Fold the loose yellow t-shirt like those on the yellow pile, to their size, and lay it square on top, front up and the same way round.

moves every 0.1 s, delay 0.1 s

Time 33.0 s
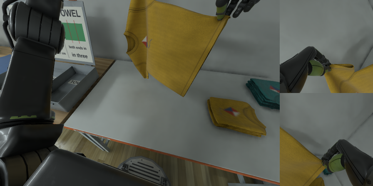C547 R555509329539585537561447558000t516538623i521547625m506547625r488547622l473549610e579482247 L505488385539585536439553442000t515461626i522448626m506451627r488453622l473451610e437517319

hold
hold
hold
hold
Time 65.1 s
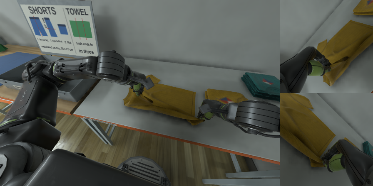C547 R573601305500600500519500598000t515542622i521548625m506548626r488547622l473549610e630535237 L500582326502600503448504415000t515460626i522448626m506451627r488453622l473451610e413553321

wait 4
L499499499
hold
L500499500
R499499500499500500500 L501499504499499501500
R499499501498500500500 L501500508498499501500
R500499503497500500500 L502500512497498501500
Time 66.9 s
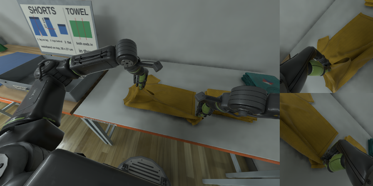C547 R573602309497599485522515596000t515542622i521548625m506548626r488547622l473549610e627531244 L504586341495599488456487411000t515460626i522448626m506450627r488453622l473451610e420554324

R498501503495502501500 L503511514496497502500
R499502504495502501500 L503512513495497502500
R499502504494502502500 L502513513495497502500
R499503503494502502500 L502514512495497502500
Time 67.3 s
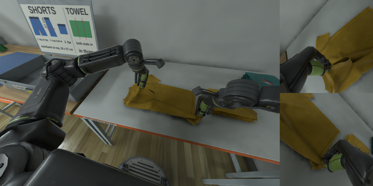C547 R573603310494597477525524594000t515542622i521548625m506548626r488547622l473549610e625530248 L505591347492598480462479410000t515460626i522448626m506450627r488453622l473451610e424554325

R499503503495501501500 L502514510496497502500
R499503503495501501500 L502514509496498501500
R499503503494501502500e495497509 L502514509496498501500
R499503503494501502500 L501514508496498501500
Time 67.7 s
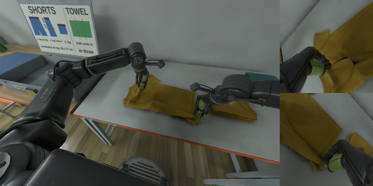C547 R572604312491595469526532591000t516542622i521548625m506547626r488547622l473549610e623530252 L506598351490596473466471411000t515460626i522448626m506450627r488453622l473451610e427557326

R499503502495501501500 L501513506497498501500
R499503501496501501500 L501511504498499501500
R499501501497500501500 L500507502498499501500
R500500500
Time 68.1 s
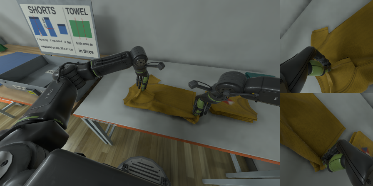C547 R572606313489592462526540588000t516542622i521548625m506547626r488547622l473549610e622530255 L506603354489594469468467411000t515460626i522448626m506450627r488453622l473451610e430560326

L500500499500500500500
L500499499
R499499499
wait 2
R501499501
R502499503 L499500500
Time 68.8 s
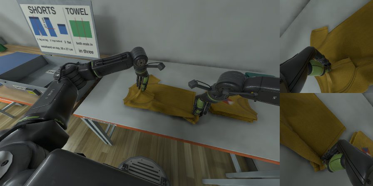C547 R572606313489591461526540588000t516542622i521548625m506547626r488547622l473549610e621530255 L507604354489594468469466411000t515460626i522448626m506450627r488453622l473451610e430560326

R503500505
R504500507 L500501501
R504500507 L500502501
R503500506
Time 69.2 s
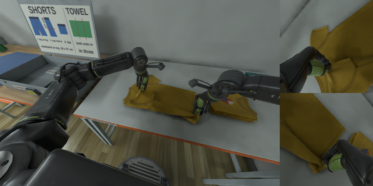C547 R574606315489591461526540588000t516542622i521548625m506547626r488547622l473549610e621531256 L507604354489594468469466411000t515460626i522448626m506450627r488453622l473451610e430560326

R503500505 L500500500
R502499504 L500500500
hold
L499499499
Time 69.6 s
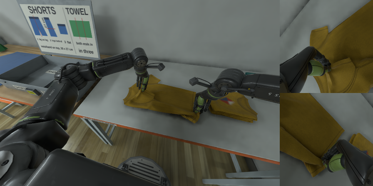C547 R575607318489591461526540588000t516542622i521548625m506547626r488547622l473549610e621531257 L507605355489594468469466411000t515460626i522448626m506450627r488453622l473451610e431561326

hold
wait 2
Rt503522489i498482491r500501500l499501500 Lt504463482i497520491r500499500l499500500
Rt501511495i499494496m499501497r499508501l498508501 L499498499t502479490i499508496m498502496r499492501l498492501
R500498499t500491502i501513501m498516500r500515501l498516501 Lt500504498i499491500m498488500r500485501l498485501
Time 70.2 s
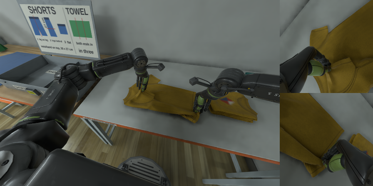C547 R575607318489591461526540588000t516542622i521548625m506547626r488548622l472550610e621531257 L507605355489594468469466411000t516460626i523448626m506450627r488452622l472451610e430561326

R500497499t499479503i501522501m499520500r500522500l500522500 L500497499t499519500i499483500m498479499r500478500l500478500
Rt499475504i501518501m499522501 Lt500522500i498481499m499480499
R499498499t500485502i499514500m500513500r501508499l501508499 Li499485499r501492499l501491499
R499498499t500495500r500505499l501505499 L499498499t500506499i499494499r500495499l501495499
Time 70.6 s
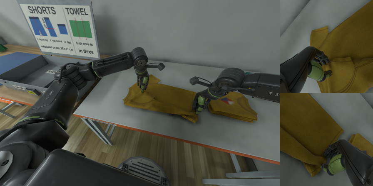C547 R575606318489592461526540588031t515523625i522568626m504569626r487569622l472571610e621531257 L507605355489594468469466411031t515476625i521430626m504430625r487431622l472429610e430560326

Li500499500m500499500
R499498500
Ll500499500
hold
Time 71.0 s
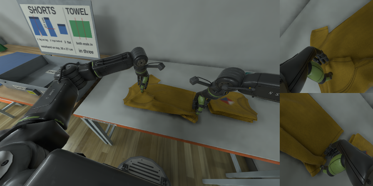C547 R575606318489592461526540588036t515521624i521572626m504573625r487572621l472575609e621531257 L507604355489594468469466411036t515479624i521427625m504427625r487428621l472426609e430560326

hold
R501496503501501500500 L501496504501500500500
R502493507502501499500 L502492508502500499500
R503489511504500498500 L504487512504500498500
R504486514506500498500 L504484515505500498500
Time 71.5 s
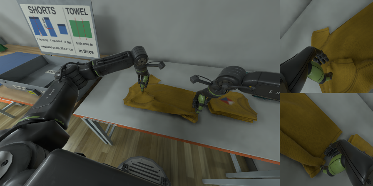C547 R576605319489592463527539588036t515521624i521572626m504573625r487572621l472575609e621530257 L507603356489595469468467411036t515479624i521427625m504428625r487428621l472425609e431560327

R504482515507500498500 L505480516506500498500
R504480515508501498500 L506479517506500498500
R504484515508501498500 L507483518506500498500
R504489517507501498500e496494503 L508489520506500498500
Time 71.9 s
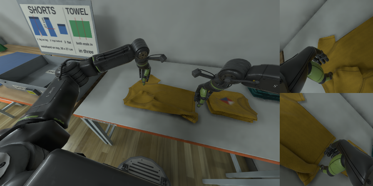C547 R578598326491596472528529591036t515521624i521572626m504573625r487572621l472575609e620528257 L510596364492597477467475409036t515479624i521427625m504428625r487428621l472425609e434556327

R505494519507501498500 L508495521505500498500
R506496520507501497500 L509498523505500498500e512496502
R507498521506501498500 L510499525506500498500
R506498522505501498500 L510498525506501498500
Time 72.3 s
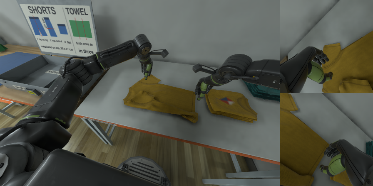C547 R581595335494598482530519593036t515521624i521572626m504573625r487572621l472575609e618527259 L514593374494599484467483407036t515479624i521427625m504428625r487428621l472425609e438555328

R506498522505501498500 L510499525505501498500
R506498521506502498500 L510499525505501498500
R506499519506501498500 L510499523505500498500
R506500518505501499500 L509499522505500498500
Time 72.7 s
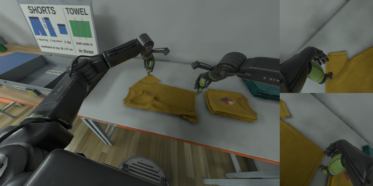C547 R584595345497599490532511594036t515521624i521572626m504573625r487572621l472575609e616528262 L519593386497600491465491407036t515479624i521427625m504428625r487428621l472425609e445554329

R505503516504501499500 L508504520504500498500
R504507514504501498500 L507510519503500498500
R504512513504501498500 L506515517503500499500
R504514511504501499500 L505518514503500499500
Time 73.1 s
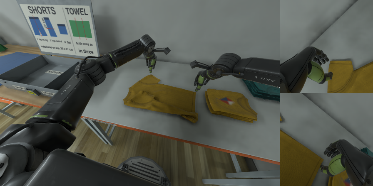C547 R586597353499600496534504594036t515521624i521572626m504573625r487572621l472575609e615530266 L523596395499600497465497406036t515479624i521427625m504428625r487428621l472425609e452556329

R502513508 L505516511
R501509505502500499500 L503511508502500499500
R500505502 L501505503
hold
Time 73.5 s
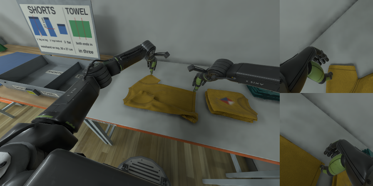C547 R588603357500600500535500594036t515521624i521572626m504573625r487572621l472575609e614534268 L525602401500600499464500407036t515479624i521427625m504428625r487428621l472425609e457559328

hold
L499499499
hold
R500500498 L499501499
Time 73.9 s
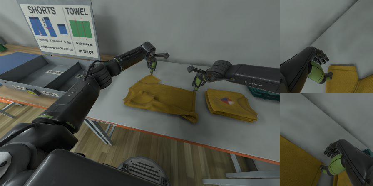C547 R588603357500600500535500594036t515521624i521572626m504573625r487572621l472575609e614534269 L525603401500600500465500407036t515479624i521427625m504428625r487428621l472425609e457559328

R500503498 L499503499
R499506497 L498506499
R499507496 L498508499
R499508495 L498509499
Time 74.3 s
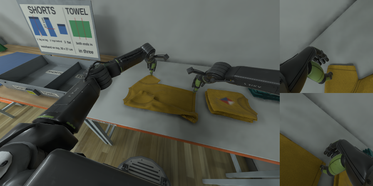C547 R588605357500600500535500594036t515521624i521572626m504573625r487572621l472575609e614535268 L525605401500600500464500407036t515479624i521427625m504428625r487428621l472425609e457560328

R499509496e499500501 L499510499
R499509496e499502502 L499510499
R498507496 L498509499
R499506496 L498506499
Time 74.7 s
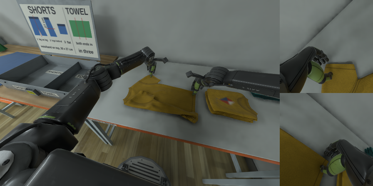C547 R588610355500600500535500594036t515521624i521572626m504573625r487572621l472575609e614535268 L525610401500600500464500407036t515479624i521427625m504428625r487428621l472425609e457563328

R499503498 L499504499
R500501499
L499500499
hold
